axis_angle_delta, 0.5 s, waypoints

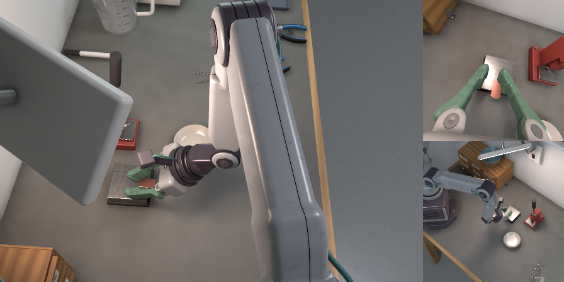R 396 -50 49, 52 55 -65, 71 -70 -2, 20. Camera 74 86 740, 37 -38 -85, -67 -74 5

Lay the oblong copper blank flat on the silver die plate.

position: -1.4 -3.3 0.5; rotation: 0.72 -0.69 0.00 5.6; gripper: 2.7
